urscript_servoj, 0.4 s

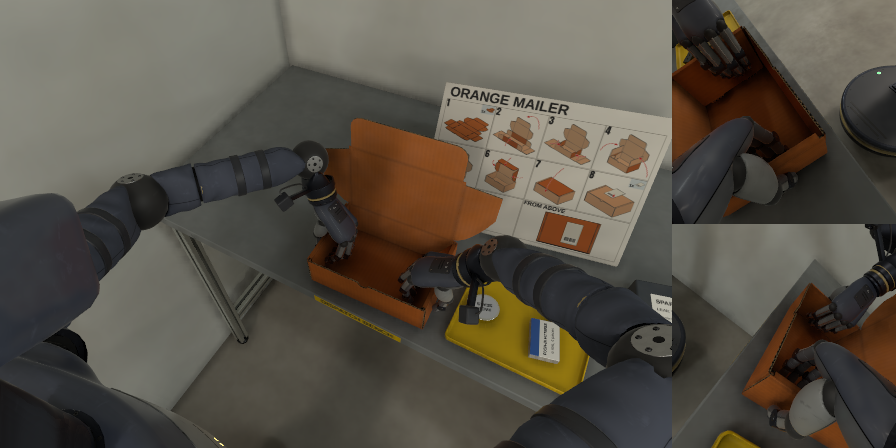R joints 95 30 -130 81 -29 37 97, 537 -104 897, 0 1 -100, -4 100 1, 36, tips 15 24 124, 21 75 125, 4 76 125, -13 74 122, -27 75 109. L joints 67 26 -78 65 95 -79 -54, 548 129 885, -19 26 -95, 5 97 25, 4, tips 16 -37 124, 21 -55 123, 5 -56 124, -12 -55 121, -27 -55 109. Torso joints 754. Base. Camera 111 -223 1675, 51 37 -78, 51 -86 -7
servoj([1.6623, 0.5206, -2.2712, 1.4066, -0.5071, 0.6441, 1.6995]) # right
rq_move(159) # right
set_thumb([0.015, 0.024, 0.124]) # right
set_index([0.021, 0.075, 0.125]) # right
set_middle([0.004, 0.076, 0.125]) # right
set_ring([-0.013, 0.074, 0.122]) # right
set_little([-0.027, 0.075, 0.109]) # right
servoj([1.1657, 0.4539, -1.3540, 1.1305, 1.6578, -1.3714, -0.9481]) # left
rq_move(244) # left
set_thumb([0.016, -0.037, 0.124]) # left
set_index([0.021, -0.055, 0.123]) # left
set_middle([0.005, -0.056, 0.124]) # left
set_ring([-0.012, -0.055, 0.121]) # left
set_little([-0.027, -0.055, 0.109]) # left
set_torso([0.754])
set_base([0.000, 0.000, 0.0000])

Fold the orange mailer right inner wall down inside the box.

servoj([1.6362, 0.5436, -2.2452, 1.3873, -0.4952, 0.6694, 1.6651]) # right
rq_move(181) # right
set_thumb([0.015, 0.028, 0.123]) # right
set_index([0.021, 0.070, 0.125]) # right
set_middle([0.004, 0.072, 0.125]) # right
set_ring([-0.013, 0.073, 0.121]) # right
set_little([-0.027, 0.071, 0.109]) # right
servoj([1.1622, 0.4455, -1.3592, 1.1146, 1.6547, -1.3718, -0.9543]) # left
rq_move(254) # left
set_thumb([0.016, -0.070, 0.108]) # left
set_index([0.020, -0.040, 0.117]) # left
set_middle([0.005, -0.052, 0.122]) # left
set_ring([-0.012, -0.052, 0.120]) # left
set_base([0.000, 0.000, -0.0001])
